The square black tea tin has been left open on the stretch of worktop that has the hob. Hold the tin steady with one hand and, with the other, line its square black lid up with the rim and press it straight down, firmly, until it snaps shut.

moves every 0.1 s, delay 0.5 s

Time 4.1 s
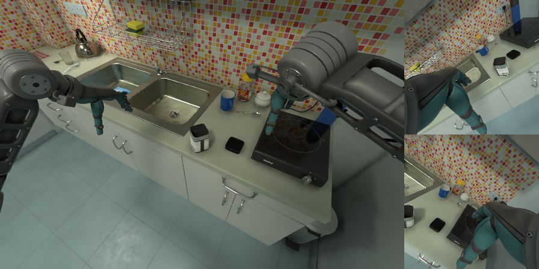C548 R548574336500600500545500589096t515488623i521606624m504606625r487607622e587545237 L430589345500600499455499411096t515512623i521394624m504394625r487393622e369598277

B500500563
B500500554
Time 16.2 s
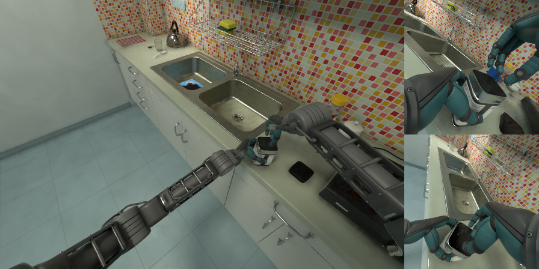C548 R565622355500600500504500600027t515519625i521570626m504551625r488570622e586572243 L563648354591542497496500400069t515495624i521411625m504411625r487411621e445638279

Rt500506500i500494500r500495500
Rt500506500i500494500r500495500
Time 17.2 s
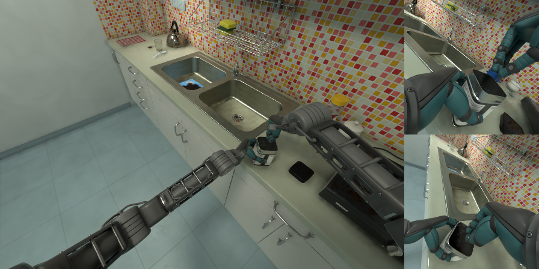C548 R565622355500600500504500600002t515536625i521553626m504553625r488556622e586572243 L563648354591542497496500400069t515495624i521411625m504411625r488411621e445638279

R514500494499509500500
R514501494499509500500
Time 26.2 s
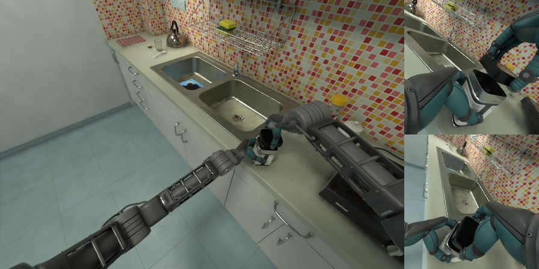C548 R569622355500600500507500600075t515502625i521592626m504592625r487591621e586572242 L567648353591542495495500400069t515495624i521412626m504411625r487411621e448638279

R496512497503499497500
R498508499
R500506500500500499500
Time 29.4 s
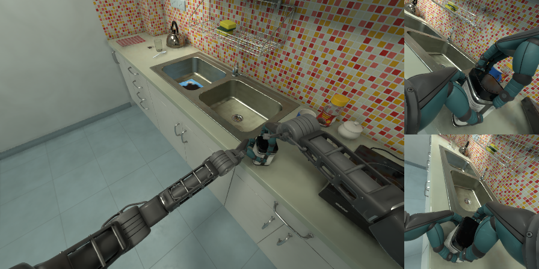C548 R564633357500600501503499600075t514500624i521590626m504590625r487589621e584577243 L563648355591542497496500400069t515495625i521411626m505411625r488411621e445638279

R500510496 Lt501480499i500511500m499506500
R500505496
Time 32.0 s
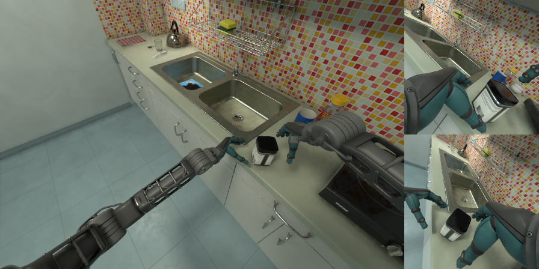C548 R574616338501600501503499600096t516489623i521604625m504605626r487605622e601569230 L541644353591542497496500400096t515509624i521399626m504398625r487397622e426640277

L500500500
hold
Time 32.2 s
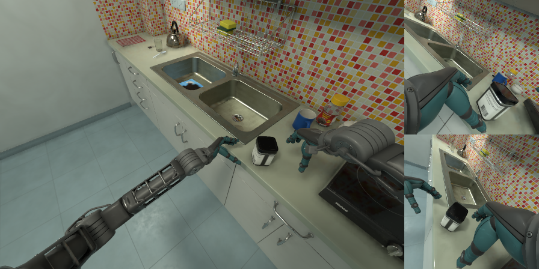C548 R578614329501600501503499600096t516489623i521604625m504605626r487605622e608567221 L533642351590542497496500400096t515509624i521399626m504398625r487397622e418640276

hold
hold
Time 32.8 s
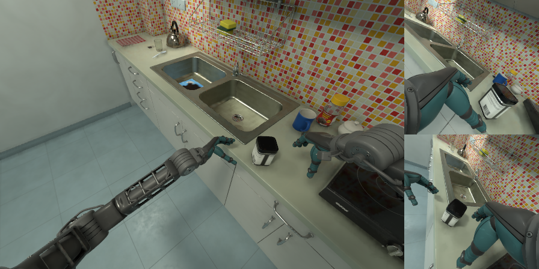C548 R583613323500600500505500600096t516489623i521604625m504605626r487605622e613567213 L534641349591542495495500400096t515509624i521399626m504398625r487397622e415640276

hold
hold
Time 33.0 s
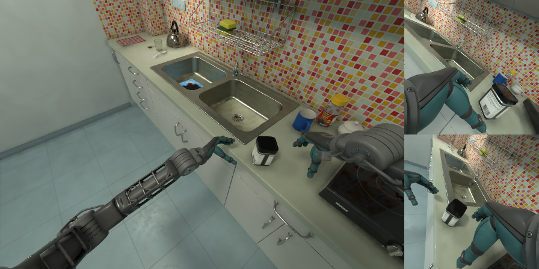C548 R580612325500600500503500600096t516489623i521604625m504605626r487605622e611567215 L530640350591542496496500400096t515509624i521399626m504398625r487397622e413639276

hold
hold
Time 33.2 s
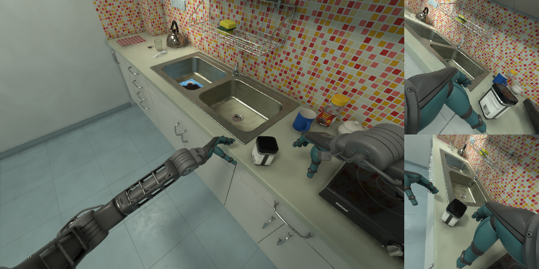C548 R583613323500600500505500600096t516489623i521604625m504605626r487605622e613567213 L534641349591542495495500400096t515509624i521399626m504398625r487397622e416640276

done
